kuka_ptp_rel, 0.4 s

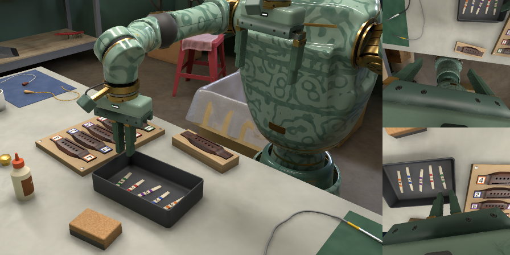R joints 107 -1 -79 41 -140 120 -20, 675 -45 74, 1 0 -100, 33 -94 1, 15. L joints 146 35 -98 104 164 -118 109, 469 139 251, 0 0 -100, 0 -100 0, 110. Torso joints 168. Camera 1069 543 507, -62 -62 -48, -71 70 2

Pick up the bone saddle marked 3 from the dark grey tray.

R: PTP_REL {A1 -2.75, A2 -0.34, A3 -0.11, A4 0.74, A5 -0.60, A6 -2.66, A7 2.37}
L: PTP_REL {A1 -0.01, A2 -0.03, A3 0.00, A4 -0.05, A5 0.00, A6 -0.01, A7 -0.02}
